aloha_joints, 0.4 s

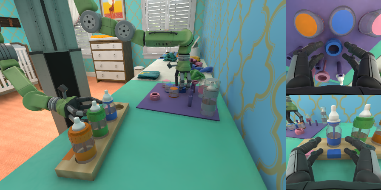R joints -32 -32 52 41 -66 38 128, 424 154 59, 51 85 -14, 86 -51 0, 61, tips 19 -39 147, 18 38 147, -18 39 146, -18 -38 147. L joints 61 13 49 25 33 -105 -46, 321 642 42, 0 0 -100, -95 31 0, 53, tips 19 35 146, 18 -34 146, -18 -34 146, -18 34 147. Torso joints 713. Base. Camera 925 160 322, -85 33 -40, 38 92 -5
[1.073, 0.221, 0.857, 0.440, 0.578, -1.839, -0.810, 0.42, 0.019, 0.035, 0.146, 0.018, -0.034, 0.146, -0.018, -0.034, 0.146, -0.018, 0.034, 0.147, -0.565, -0.558, 0.915, 0.720, -1.155, 0.656, 2.239, 0.49, 0.019, -0.039, 0.147, 0.018, 0.038, 0.147, -0.018, 0.039, 0.146, -0.018, -0.038, 0.147, 0.713, 0.000, 0.000, 0.000]

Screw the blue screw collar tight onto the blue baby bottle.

[1.074, 0.238, 0.806, 0.437, 0.552, -1.784, -0.837, 0.31, 0.019, 0.028, 0.146, 0.018, -0.026, 0.146, -0.018, -0.028, 0.146, -0.018, 0.026, 0.147, -0.565, -0.558, 0.915, 0.720, -1.154, 0.656, 2.239, 0.49, 0.019, -0.039, 0.147, 0.018, 0.039, 0.147, -0.018, 0.039, 0.146, -0.018, -0.039, 0.147, 0.713, 0.000, 0.000, 0.000]
